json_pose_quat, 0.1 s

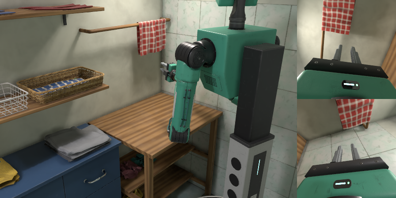R 614 -149 390, 98 -12 13, -14 -5 99, 29. L 563 78 387, 99 1 14, 14 3 -99, 29. Base. Camera -928 1051 894, 80 -46 -38, -50 -86 0
{"right": {"position": [0.614, -0.149, 0.390], "rotation": [0.547, 0.506, 0.422, 0.517], "gripper": 0.029}, "left": {"position": [0.563, 0.078, 0.387], "rotation": [0.544, -0.459, 0.468, -0.524], "gripper": 0.029}, "base": [0.000, 0.000, 0.000]}

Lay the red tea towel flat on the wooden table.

{"right": {"position": [0.613, -0.149, 0.370]}, "left": {"position": [0.563, 0.078, 0.367]}}
